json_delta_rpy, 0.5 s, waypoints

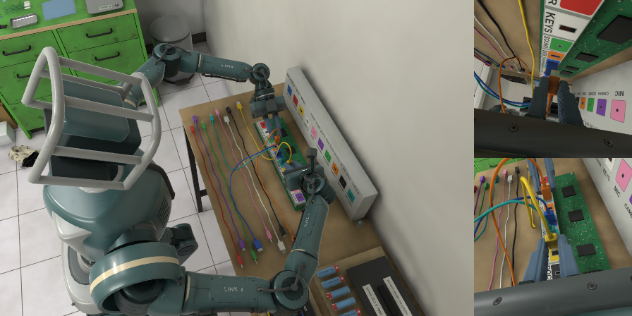R 537 78 76, 0 82 -57, 100 0 1, 15. L 539 203 74, 0 -82 -57, 100 0 0, 15. Base. Camera 155 -513 1112, 19 53 -82, 94 -33 0

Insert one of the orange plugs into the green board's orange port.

{"right": {"position": {"x": -2.4, "y": 0.9, "z": -6.0}, "rotation": {"roll": 0.5, "pitch": -0.1, "yaw": 0.0}, "grip": 0.00}, "left": {"position": {"x": -3.4, "y": 1.3, "z": -8.0}, "rotation": {"roll": -0.2, "pitch": 0.0, "yaw": -0.1}, "grip": 0.00}, "base": {"forward": -0.1, "left": 0.2, "turn_left": 0.0}}
